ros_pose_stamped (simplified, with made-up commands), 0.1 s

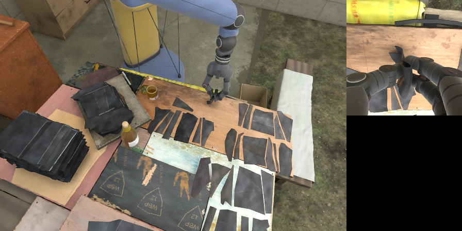R 805 -168 781, 17 -20 -96, 86 51 4, 0, tips 0 -9 174, 15 10 177, -15 9 177. Camera 1189 -717 1651, -41 32 -85, 62 78 0
pose: {position: {x: 0.8051, y: -0.1679, z: 0.7814}, orientation: {x: 0.491, y: 0.861, z: -0.046, w: 0.125}}
gripper: {position: 0.0000}
thumb: {thumb_x: 0.0000, thumb_y: -0.0095, thumb_z: 0.1745}
index: {index_x: 0.0152, index_y: 0.0095, index_z: 0.1771}
middle: {middle_x: -0.0152, middle_y: 0.0094, middle_z: 0.1773}

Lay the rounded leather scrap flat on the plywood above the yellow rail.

pose: {position: {x: 0.7973, y: -0.1721, z: 0.7832}, orientation: {x: 0.484, y: 0.862, z: 0.001, w: 0.149}}
thumb: {thumb_x: 0.0000, thumb_y: -0.0047, thumb_z: 0.1725}
index: {index_x: 0.0152, index_y: 0.0038, index_z: 0.1747}
middle: {middle_x: -0.0152, middle_y: 0.0027, middle_z: 0.1742}
